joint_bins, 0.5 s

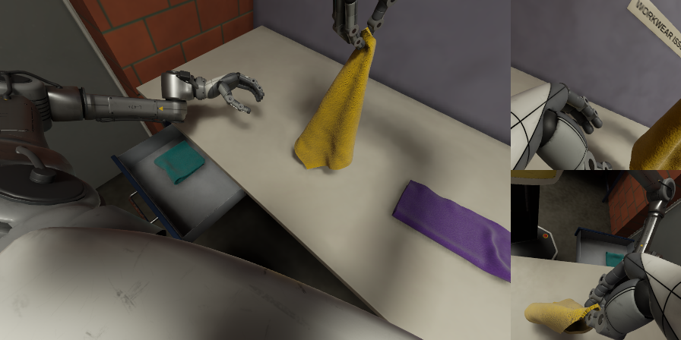R joints 99 39 -56 97 117 -95 -39, 558 1 1237, 23 -28 -93, -53 77 -36, 0, tips 18 45 133, 24 60 135, 6 57 134, -11 54 131. L joints 38 73 -68 98 14 32 119, 596 228 991, -18 -92 -34, -96 24 -16, 48, tips 13 -19 134, 25 -83 135, 7 -83 135, -12 -83 131. Torso joints 746. Base. Head 22 58. Camera 120 28 1430, 49 20 -85, 37 -93 0

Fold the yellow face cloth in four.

130 125 130 133 131 114 79 0 128 128 128 128 128 128 128 128 128 128 128 128 127 112 130 123 143 127 138 117 128 128 128 128 128 128 128 129 128 128 128 128 128 128 128 128 128 128
